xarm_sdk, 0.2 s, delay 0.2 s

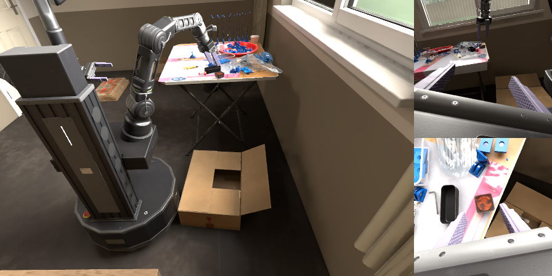R 451 -558 823, 24 -35 -91, -81 -58 0, 68. L 463 104 792, -1 -100 -7, -93 3 -38, 110. Camera -875 -562 1296, 78 5 -62, 1 -100 -6
right.set_servo_cartesian([451.0, -557.6, 823.2, 179.8, -25.0, -54.5])
right.set_gripper_position(522)
left.set_servo_cartesian([463.0, 103.5, 792.3, -100.6, -67.5, -170.6])
left.set_gripper_position(850)

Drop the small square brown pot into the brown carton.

right.set_servo_cartesian([453.8, -564.1, 808.5, 179.8, -25.0, -54.5])
left.set_servo_cartesian([462.9, 103.6, 792.3, -100.5, -67.5, -170.6])
